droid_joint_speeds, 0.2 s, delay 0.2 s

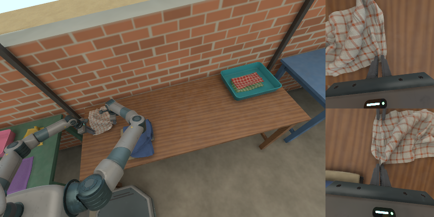R joints 64 30 -79 70 -98 71 -53, 699 -172 47, 0 26 -97, 100 -1 0, 4. L joints 68 17 -93 70 -101 65 -32, 677 36 16, 2 -19 -98, -100 -9 0, 11. Torso joints 793. Base. Camera -70 -568 1198, 56 -4 -83, -23 -97 -11

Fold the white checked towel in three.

[0.02, 0.04, 0.00, 0.08, 0.00, 0.03, 0.05, 0.97, 0.08, 0.05, 0.02, 0.14, 0.02, 0.08, 0.07, 0.96, 0.001, 0.000, 0.000, 0.00]
